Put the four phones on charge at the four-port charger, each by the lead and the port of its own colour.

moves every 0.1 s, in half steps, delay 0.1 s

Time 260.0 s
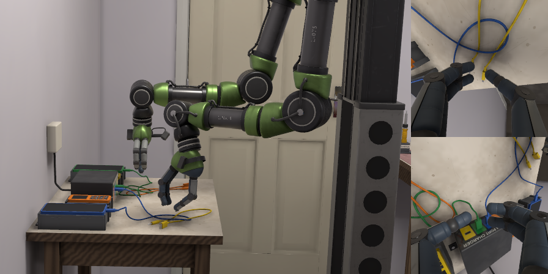C509 R452610722503587450502450413022t500480629i512519631m488519630e538545742 L480616662466594499583529452017t500518646i512484646m488484647e562548634

R503498500
hold
hold
R509498496495506494500t500499500i500501500
R516498491487514485500
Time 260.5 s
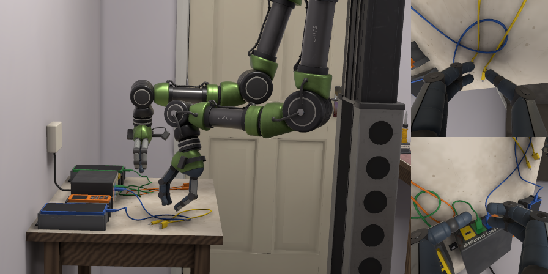C509 R453610722503587450502450413022t500480629i512519631m488519630e538545742 L480616662466594499583529452017t500518646i512484646m488484647e562548634

R527496486477524475500
R535498480468532466500
R540498476462538461500
R541498475459538461500
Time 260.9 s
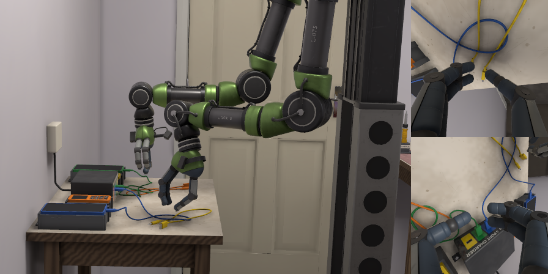C509 R456609720506580440485442420023t500479629i512519631m488519630e536545743 L480616662466594499583529452017t500518646i512484646m488484647e562548634

R541496475457538462500
R544496475456538463500
R546498474454540464500
R546498474451540467500
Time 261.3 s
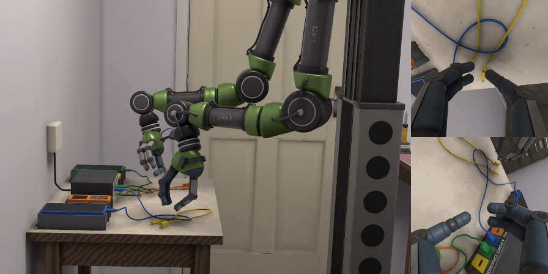C509 R463609715507561421455431443023t500479629i512519631m488519630e536545745 L480616662466594499583529452017t500518646i512484646m488484647e562548634

R546500474450538469500
R544500475450538472500
R539500479459532478500
R531500482468526484500
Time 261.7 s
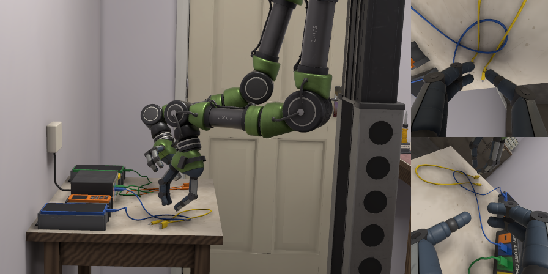C509 R470608711496535407432431477023t500479629i512519631m488519630e541546746 L480616662466594499583529452017t500518646i512484646m488484647e562548634

R519498489480514490500
hold
hold
hold
